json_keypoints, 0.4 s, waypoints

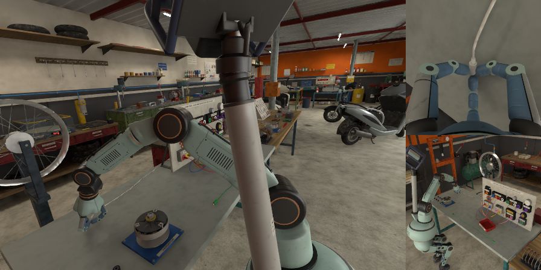R 560 338 817, 30 9 -95, -92 -25 -31, 12, tips 0 -16 132, 11 6 132, -11 6 130. Base. Camera -187 489 1333, 63 -72 -28, -76 -65 -5
{"arm": {"points": [524.0, 327.9, 931.0, 574.6, 342.4, 822.0, 545.7, 334.5, 812.1], "thumb": [0.0, -15.7, 132.3], "index": [11.2, 6.4, 132.2], "middle": [-11.2, 6.0, 129.9]}, "base": [0.0, 0.0, 0.000]}

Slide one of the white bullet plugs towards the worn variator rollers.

{"arm": {"points": [474.4, 366.0, 931.4, 522.0, 383.6, 821.8, 496.7, 375.0, 813.0], "thumb": [0.0, -13.5, 131.1], "index": [9.4, 3.0, 130.0], "middle": [-11.2, 6.1, 129.8]}, "base": [0.1, -0.2, 0.000]}
